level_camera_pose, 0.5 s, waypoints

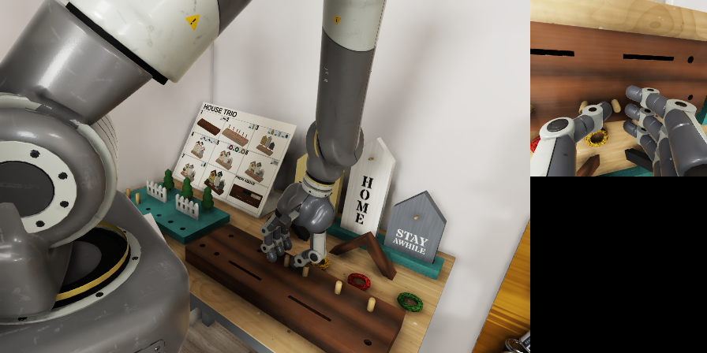R 85 424 607, -19 97 15, -77 -24 60, 20, tips 0 -23 175, 30 19 178, 0 20 178, -30 19 178. Base. Camera 492, 3 38 93, 100 -8 0
R521606402481597515423476560020t500500500i500500500m500500500r500500500 B500500500

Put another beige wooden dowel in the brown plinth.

R521599401481597515424475560028t500492503m500501500r500499499
